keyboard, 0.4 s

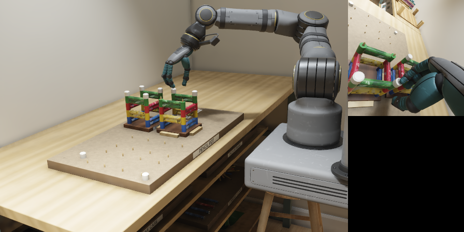R 0 277 1181, 1 100 -3, -92 0 -39, 26, tips 12 20 104, 18 58 105, 3 59 105. Base. Camera 1230, -1 31 95, 100 5 0

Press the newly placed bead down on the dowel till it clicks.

> a1 f12
